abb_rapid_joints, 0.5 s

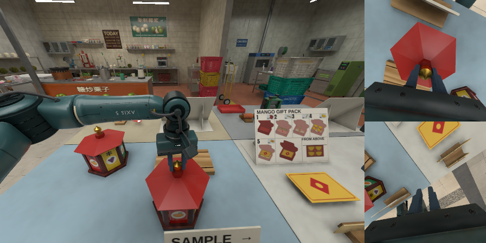R joints 28 131 -17 119 -51 86 34, 270 -422 317, 0 0 -100, -39 -92 0, 16. L joints 103 16 -92 100 -78 90 -88, 396 -2 211, 1 0 -100, -12 99 0, 29. Torso joints 373. Base. Camera 119 -4 527, 87 -4 -48, -5 -100 0
T_ROB_R: MoveAbsJ [27.7,131.4,-17.5,119.1,-50.6,86.1,33.9], vmax, fine, tool0;
T_ROB_R: g_MoveTo 15.9;
T_ROB_L: MoveAbsJ [103.2,15.7,-91.7,100.4,-77.7,89.7,-88.4], vmax, fine, tool0;
T_ROB_L: g_MoveTo 28.9;
Set_torso [372.7];
Set_base [0.0,0.0,0.0];

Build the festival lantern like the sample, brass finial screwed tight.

T_ROB_R: MoveAbsJ [27.5,131.4,-17.3,119.0,-50.5,86.2,33.9], vmax, fine, tool0;
T_ROB_L: MoveAbsJ [100.1,15.9,-89.1,100.8,-80.3,91.9,-150.3], vmax, fine, tool0;
T_ROB_L: g_MoveTo 0.0;
Set_torso [371.8];
